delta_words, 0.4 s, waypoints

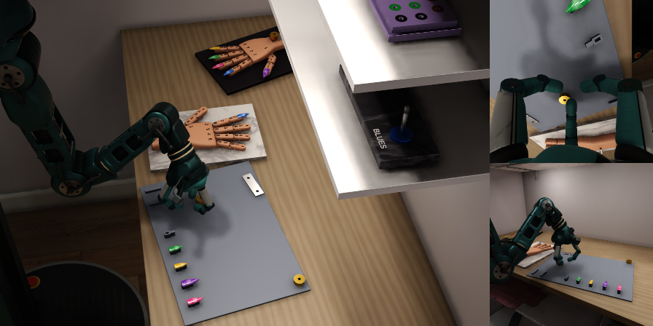R -124 1342 1159, 0 100 0, -76 0 65, 30, tips 0 -23 136, 20 12 136, -20 12 136. Base. Camera 1389, 0 72 70, 100 0 0

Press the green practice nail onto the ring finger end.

R left 38 down 3 near 109 tipnear 1 cw 1 close 1t500500500i500500500m500500500 B500500500
